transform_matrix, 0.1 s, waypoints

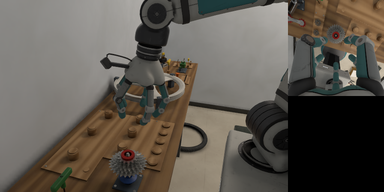R 411 152 268, 14 6 -99, -47 -87 -12, 81, tips 0 -48 146, 45 -15 147, 29 39 147, -28 39 147, -46 -15 147. Camera 200 604 553, 35 -83 -44, -91 -40 2
matrix: 0.870 -0.473 0.139 0.411 -0.484 -0.873 0.058 0.152 0.094 -0.118 -0.989 0.268; gripper: 0.081; thumb: 0.000 -0.048 0.146; index: 0.045 -0.015 0.147; middle: 0.029 0.039 0.147; ring: -0.028 0.039 0.147; little: -0.046 -0.015 0.147

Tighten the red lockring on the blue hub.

done
